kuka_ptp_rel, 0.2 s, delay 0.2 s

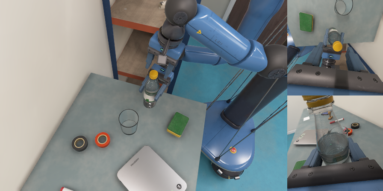R joints 30 -10 117 58 -55 123, 535 -299 912, 93 27 -26, 28 -96 0, 63. L joints -49 65 55 0 -113 -111, 521 -286 1066, 8 -10 -99, 35 -93 12, 60. Torso joints 614. Camera 845 -21 1540, -38 -38 -84, -75 66 4

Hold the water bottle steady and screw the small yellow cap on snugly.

R: PTP_REL {A1 0.63, A2 5.15, A3 -5.41, A4 -2.58, A5 3.14, A6 2.48}
R: GRIP(58.0)
L: PTP_REL {A1 1.93, A2 -4.47, A3 9.63, A4 1.00, A5 1.23, A6 -1.41}
